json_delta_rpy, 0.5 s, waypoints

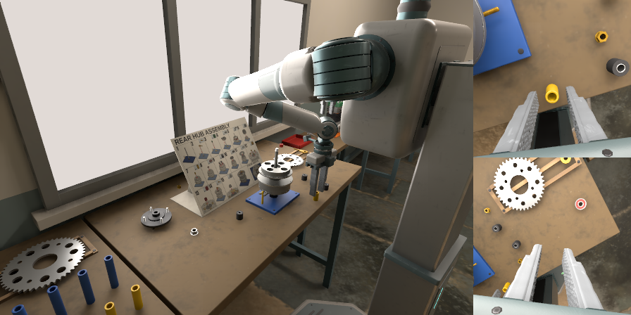R 434 -319 296, 0 1 -100, -50 -86 -1, 31. L 275 -70 45, 0 0 -100, 0 -100 0, 42. Base. Camera -228 752 579, 71 -58 -40, -63 -78 1

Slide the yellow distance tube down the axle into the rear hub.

{"right": {"position": {"x": 0.0, "y": 0.1, "z": 0.0}}, "left": {"position": {"x": 0.6, "y": 0.5, "z": 4.6}, "rotation": {"roll": 0.1, "pitch": 0.1, "yaw": -0.8}, "grip": 0.00}, "base": {"forward": 0.0, "left": 0.1, "turn_left": 0.0}}
